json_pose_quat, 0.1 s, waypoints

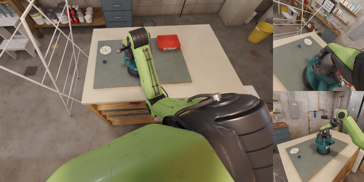R 557 -174 205, 3 0 -100, 100 -7 3, 28, tips 15 26 124, 23 68 126, 6 69 125, -10 40 66. Base. Head -24 63. Camera 108 -26 695, 41 -18 -89, -40 -92 0
{"arm": {"position": [0.557, -0.174, 0.205], "rotation": [0.012, 0.732, 0.681, 0.012], "gripper": 0.028, "thumb": [0.015, 0.026, 0.124], "index": [0.023, 0.068, 0.126], "middle": [0.006, 0.069, 0.125], "ring": [-0.010, 0.040, 0.066]}, "base": [0.000, 0.000, 0.000], "head": [-0.414, 1.101]}

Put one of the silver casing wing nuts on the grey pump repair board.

{"arm": {"position": [0.557, -0.174, 0.200], "rotation": [0.014, 0.734, 0.679, 0.014], "gripper": 0.016, "thumb": [0.015, 0.031, 0.124], "index": [0.023, 0.060, 0.126], "middle": [0.007, 0.062, 0.125]}, "head": [-0.405, 1.097]}
